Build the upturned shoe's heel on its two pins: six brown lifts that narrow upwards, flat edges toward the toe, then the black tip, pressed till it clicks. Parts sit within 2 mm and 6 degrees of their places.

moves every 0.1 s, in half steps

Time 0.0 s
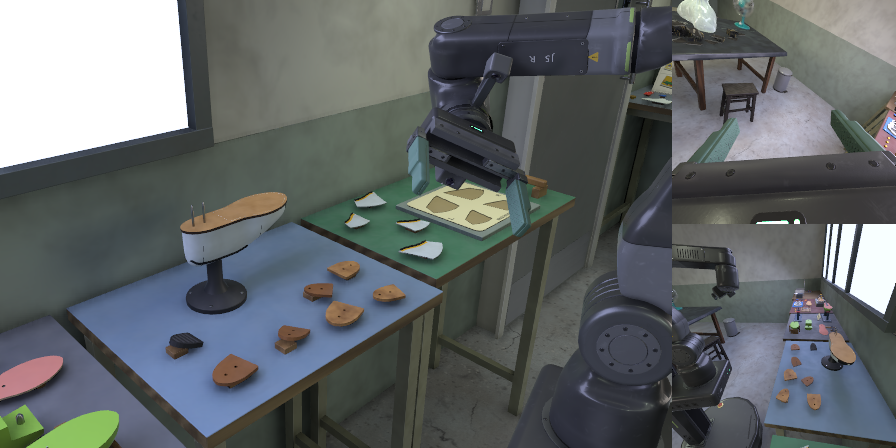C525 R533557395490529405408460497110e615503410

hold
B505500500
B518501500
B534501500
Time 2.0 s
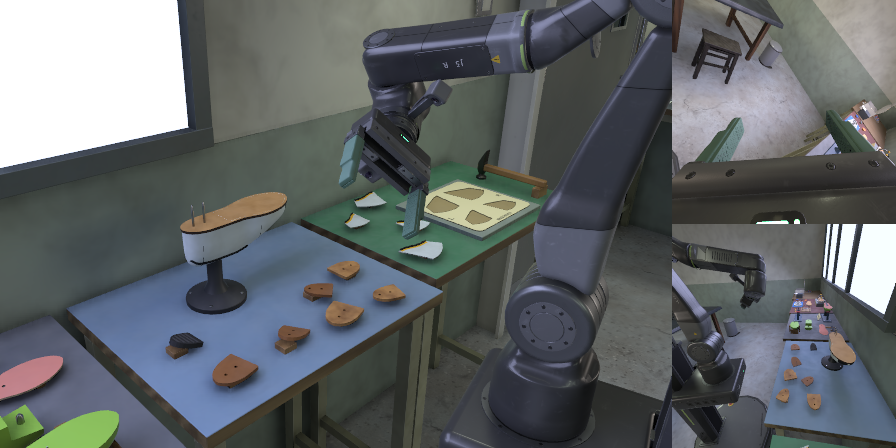C525 R512568418482537409427433487098e589501422

R488568581532486562495
R488570581534484559500
R488570581537480558495
R489568579538476556500
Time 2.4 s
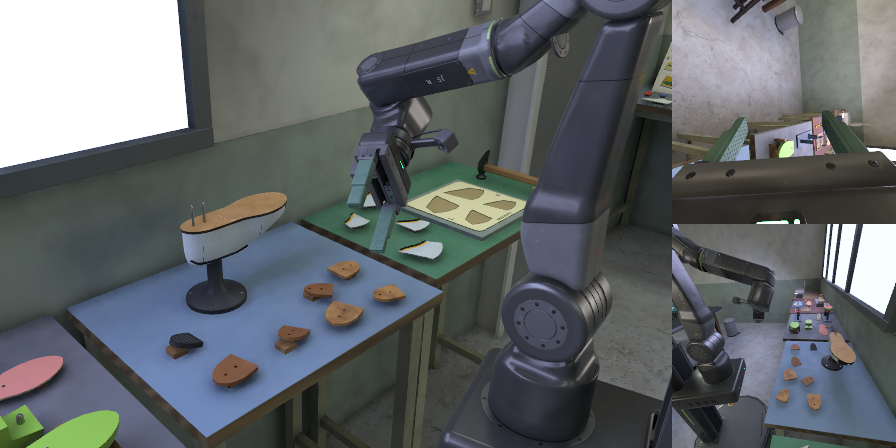C525 R509583435473548416465414462088e578500429

R489568579538474554496
R488570581539472552500
R489568579540468550496
R490566577540464546500
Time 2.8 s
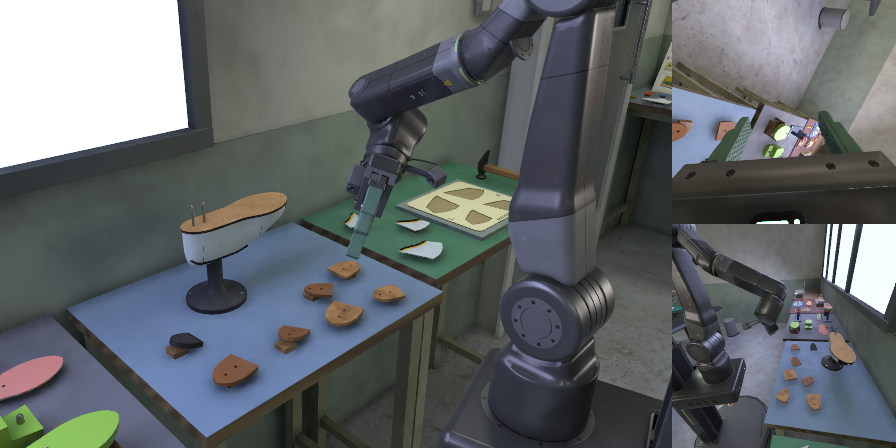C525 R507599455469560426515427434080e567501439

R491566578541462544500
R491566578539460543500
R492566576538456541500
R492566576539454539500
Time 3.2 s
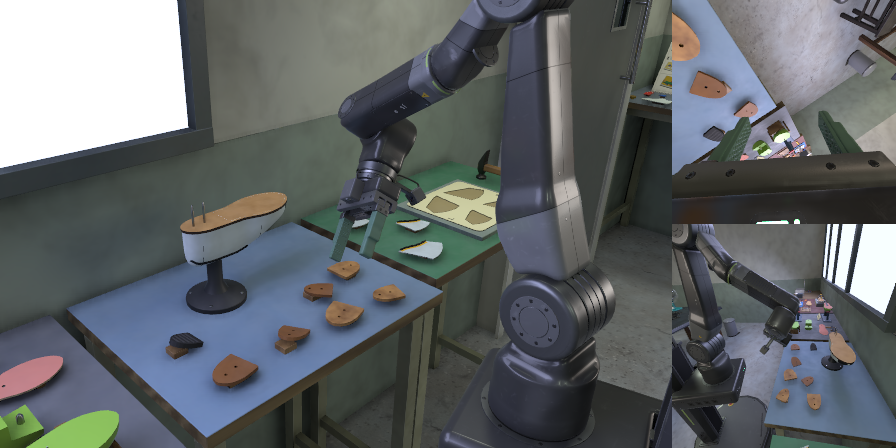C525 R505612470470569434551454428080e557504452

R492564576537452538500
R493564574536450535500
R493562570534450532500
R495548556525460526500
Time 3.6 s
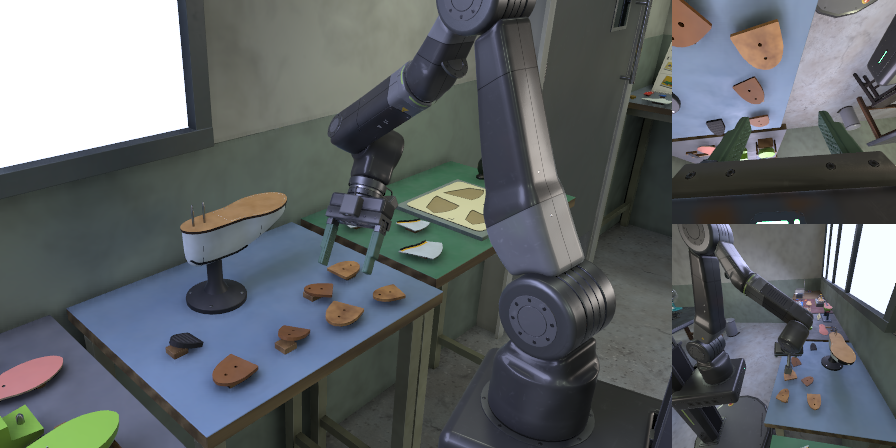C525 R503628488474578444586492449080e548510464

R497532539518470518500
R499516520512484508500
hold
hold
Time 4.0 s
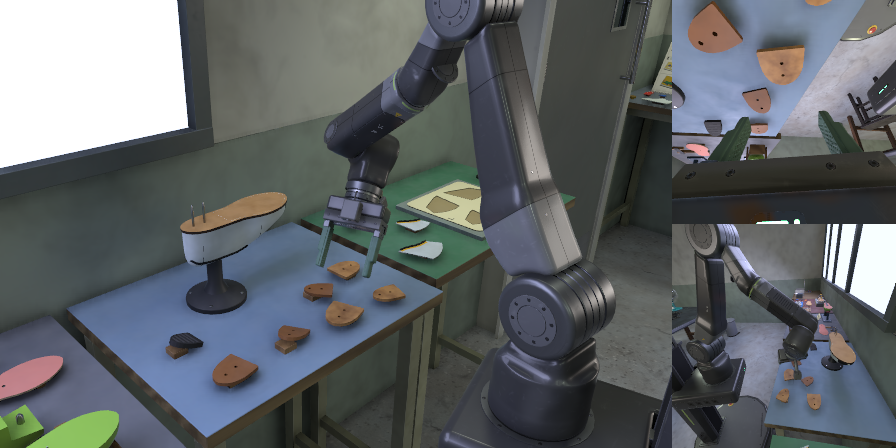C525 R503631492475580446591500457080e545512468

hold
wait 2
R502498496
hold
hold
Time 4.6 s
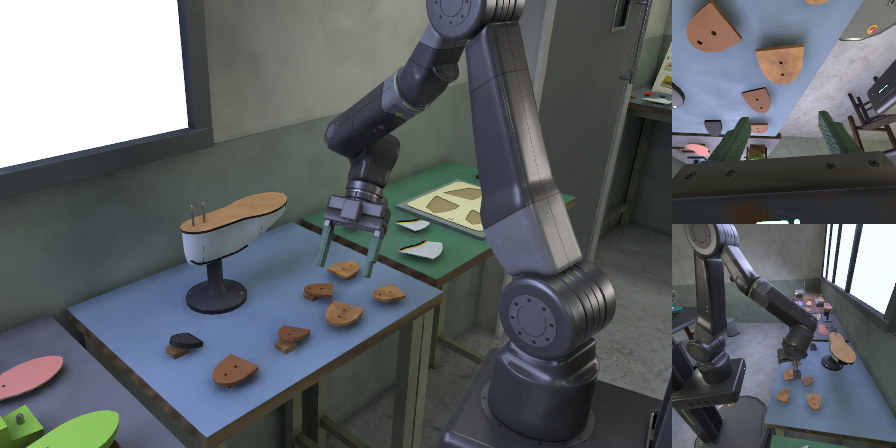C525 R503631491475581446590500457080e545512468

hold
R499486497500512500500
R498476499500528500500
R498484499499548502500
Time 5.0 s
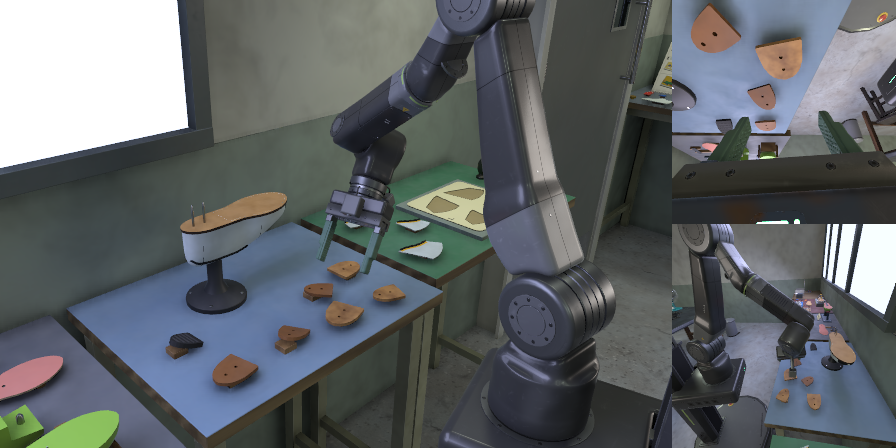C525 R502628492467580451583500445080e548510466

R496502498500562500503
R496516498500570500500
R498522499500570500504
R502524501500570500500
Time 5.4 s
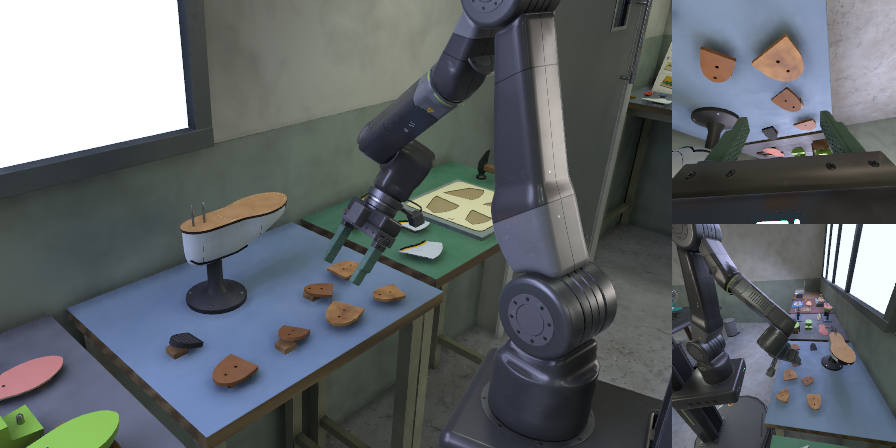C525 R502632492447580473545500411084e554507460

R502524501502570501500
R503524499502570501500
R506522496500570500500
R509518495500568500500
